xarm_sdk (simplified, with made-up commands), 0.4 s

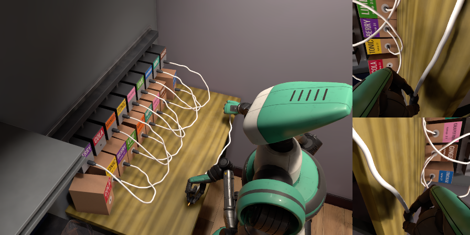R 253 -639 52, 7 -73 -67, 99 13 -3, 3, tips 15 34 124, 16 59 125, 6 44 68, -10 40 60, -21 40 54. L 317 -15 39, 11 73 -67, -99 17 2, 3, tips 14 -34 124, 16 -60 126, 7 -44 68, -10 -40 61, -21 -40 55. Base. Camera 156 761 1264, 21 -70 -68, -96 -29 0
right.set_servo_cartesian([252.6, -638.9, 51.6, -177.1, 47.5, 99.3])
right.set_gripper_position(25)
right.move_thumb(15.0, 33.8, 123.9)
right.move_index(15.7, 59.0, 125.4)
right.move_middle(6.3, 44.4, 67.6)
right.move_ring(-9.7, 39.9, 59.9)
right.move_little(-21.1, 39.6, 54.2)
left.set_servo_cartesian([317.1, -15.4, 39.5, 178.1, 47.6, -101.1])
left.set_gripper_position(24)
left.move_thumb(14.4, -34.2, 124.2)
left.move_index(16.3, -59.7, 126.4)
left.move_middle(6.6, -44.1, 68.2)
left.move_ring(-9.5, -40.3, 60.5)
left.move_little(-21.2, -39.8, 54.5)
base.move(0.0, 0.0, 0.0)

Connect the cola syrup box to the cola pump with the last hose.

right.set_servo_cartesian([305.5, -572.4, 115.7, -163.7, 46.5, 118.9])
right.set_gripper_position(0)
right.move_thumb(18.4, 57.7, 114.4)
right.move_index(20.2, 35.4, 115.2)
right.move_middle(6.3, 44.5, 62.7)
right.move_ring(-9.6, 41.1, 57.1)
right.move_little(-21.3, 41.1, 51.1)
left.set_servo_cartesian([332.2, 3.3, 65.6, 169.4, 47.3, -123.5])
left.set_gripper_position(0)
left.move_thumb(17.2, -50.7, 118.2)
left.move_index(19.2, -40.7, 118.9)
left.move_middle(6.6, -44.2, 63.2)
left.move_ring(-10.0, -41.5, 56.7)
left.move_little(-21.4, -41.4, 51.1)
base.move(-0.1, 0.1, 0.0)
